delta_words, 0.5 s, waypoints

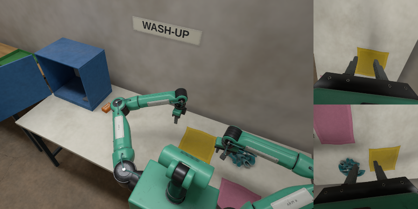R 389 934 553, 7 98 16, -94 1 34, 44. L 159 954 805, 0 100 0, 43 0 90, 45. Base. Camera 1236, 2 71 70, 100 -2 0

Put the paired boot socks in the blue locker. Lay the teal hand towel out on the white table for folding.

R left 1 tipaway 0 L left 1 tipaway 0 B530403500
